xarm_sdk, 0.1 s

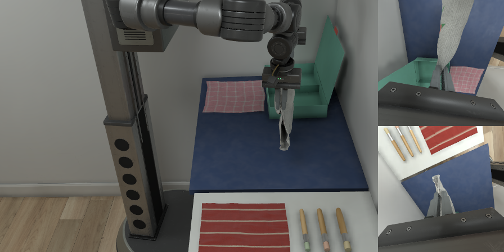R 498 -210 305, 0 0 -100, -100 3 0, 6. L 507 78 308, 1 0 -100, -100 3 -1, 5. Base. Camera 555 -1422 1093, -23 78 -57, 97 22 -9
right.set_servo_cartesian([497.8, -209.8, 305.4, 180.0, 0.2, -91.7])
right.set_gripper_position(48)
left.set_servo_cartesian([507.2, 78.3, 308.0, -179.6, -0.1, -91.5])
left.set_gripper_position(39)
base.move(0.0, 0.0, 0.0)

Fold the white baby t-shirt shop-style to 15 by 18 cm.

right.set_servo_cartesian([496.1, -209.9, 292.0, 180.0, 0.2, -91.6])
right.set_gripper_position(39)
left.set_servo_cartesian([505.8, 80.5, 293.3, -179.8, -0.5, -91.6])
left.set_gripper_position(0)
